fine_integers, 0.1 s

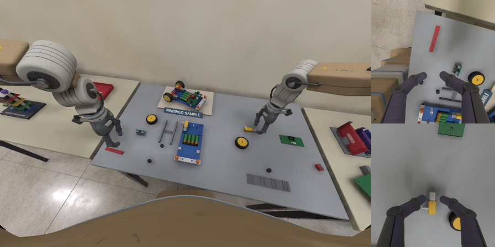R 451 -367 842, 0 0 -100, -99 11 0, 27, tips 0 -23 146, 0 21 147. L 338 267 936, 1 0 -100, 100 7 1, 26, tips 0 22 146, 0 -21 147. Base. Head 0 54. Camera 94 -1 1380, 58 0 -81, 0 -100 0
45060,-36673,84178,-20890,23411,-18,2739,0,-2251,14590,0,2148,14650,33848,26748,93557,21443,22922,95,2568,0,2161,14599,0,-2067,14670,0,0,0,-12,9482

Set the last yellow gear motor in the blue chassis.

45048,-36620,84164,-20889,23405,-59,2721,0,-2285,14585,0,2159,14645,33853,26742,93529,21443,22917,96,2548,0,2198,14659,0,-2062,14698,-7,-11,2,6,9483
